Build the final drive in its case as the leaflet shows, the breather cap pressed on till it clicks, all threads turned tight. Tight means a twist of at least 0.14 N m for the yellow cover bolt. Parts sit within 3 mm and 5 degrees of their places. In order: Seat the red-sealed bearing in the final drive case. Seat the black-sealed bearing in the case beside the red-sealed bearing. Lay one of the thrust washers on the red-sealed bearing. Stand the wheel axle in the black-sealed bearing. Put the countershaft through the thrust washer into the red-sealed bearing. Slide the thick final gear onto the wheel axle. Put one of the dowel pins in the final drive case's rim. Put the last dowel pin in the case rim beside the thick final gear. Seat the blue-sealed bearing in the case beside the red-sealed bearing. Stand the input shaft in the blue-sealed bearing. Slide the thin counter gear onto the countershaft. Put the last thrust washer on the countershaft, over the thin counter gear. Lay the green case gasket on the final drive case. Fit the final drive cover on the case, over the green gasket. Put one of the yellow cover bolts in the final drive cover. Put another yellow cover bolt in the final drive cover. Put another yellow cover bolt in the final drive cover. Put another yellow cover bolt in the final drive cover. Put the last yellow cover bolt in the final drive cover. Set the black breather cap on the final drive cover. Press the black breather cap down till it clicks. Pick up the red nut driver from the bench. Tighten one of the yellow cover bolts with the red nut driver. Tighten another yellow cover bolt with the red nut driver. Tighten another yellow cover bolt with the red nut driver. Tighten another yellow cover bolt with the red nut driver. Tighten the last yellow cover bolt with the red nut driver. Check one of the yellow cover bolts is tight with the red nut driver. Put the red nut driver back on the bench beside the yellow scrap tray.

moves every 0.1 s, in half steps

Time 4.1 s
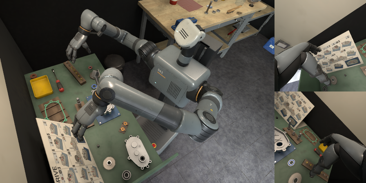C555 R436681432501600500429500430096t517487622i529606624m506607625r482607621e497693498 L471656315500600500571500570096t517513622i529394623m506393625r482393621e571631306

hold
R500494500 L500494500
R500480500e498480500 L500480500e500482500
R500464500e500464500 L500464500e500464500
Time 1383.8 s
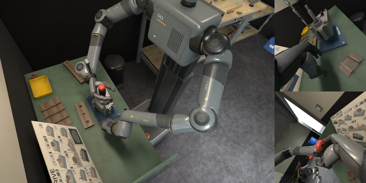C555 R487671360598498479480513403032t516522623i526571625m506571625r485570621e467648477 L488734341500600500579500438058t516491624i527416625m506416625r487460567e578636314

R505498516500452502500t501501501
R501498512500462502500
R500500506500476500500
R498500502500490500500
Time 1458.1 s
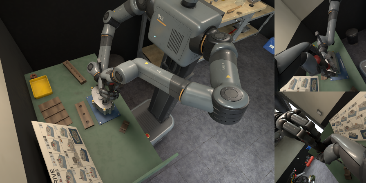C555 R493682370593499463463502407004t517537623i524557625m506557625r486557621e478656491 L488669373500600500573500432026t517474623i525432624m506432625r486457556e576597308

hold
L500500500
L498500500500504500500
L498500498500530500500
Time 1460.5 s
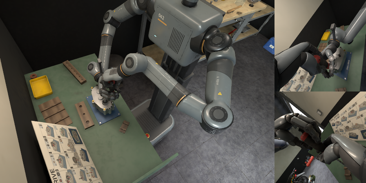C555 R494682370593499463463502407004t517537623i524557625m506557625r486557621e478655491 L488669373501600499597499476025t517474624i526431625m506433625r487460561e580619308

L498498500502596500500r500500497
R498500500 L498498498502590500500
L500498498502590500500
L500498500502580500500t500492498i500505499m500504499r500499499
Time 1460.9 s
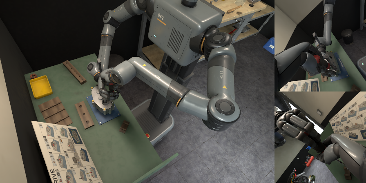C555 R494682370593499463463502407004t517537623i524557625m506557625r486557621e478655491 L488669372500600499558499419025t517474623i526431625m506433625r487460558e576610308

L500496502502546500500t500498500i500501500m500501500r500500501
L500498502502504498500t500501500i500499500m500499500
L502500500500460498500t500501500i500498500m500499500
L504500500498430500500t500502500i500498500m500498500
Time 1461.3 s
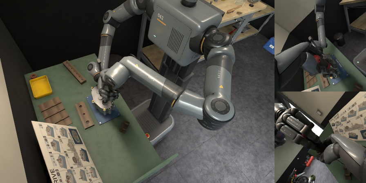C555 R493682370593498463463502407004t517537623i524557625m506557625r486557621e478655491 L487669372501600500553499415029t517476624i526429625m506432625r487460559e575610308

L504498502500418502500t500502500i500497500m500497500e540536495
L502500504502416502500t500507500i501494500m500493500r500500502e536592507
L500502502500408500500t500493500i499507499m500506499r500500508e519606517
L498500500500396500500t500488500i499514499m500509499
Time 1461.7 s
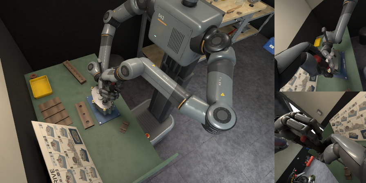C555 R494682370593499463463502407004t517537623i524557625m506557625r486557621e478655491 L488669373502600500593499464036t517479624i526426625m506428625r487460562e582623309

L498498502500390502500m500513500
L498498502498392502500t501497499i500500499m500500499r500500501
L500500502498416502500t502491497i500501498m500500498r500500498
L500500502498460502500t503485495i500503498m500502497r500500497
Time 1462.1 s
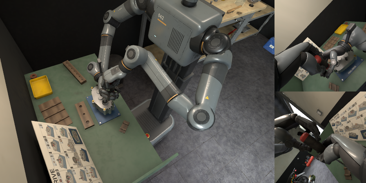C555 R494682370593499463463502407004t517537623i524557625m506557625r486557621e478655491 L488669373500600501593499536025t517474624i525432625m506433625r487460566e573636316

L500500500498508500500t502488497r500500497
L502498498498554500500t501488497i499508498m500507498r500500497
L504498498500586500500t501489497r500500497
L504500498500606498500r500500497
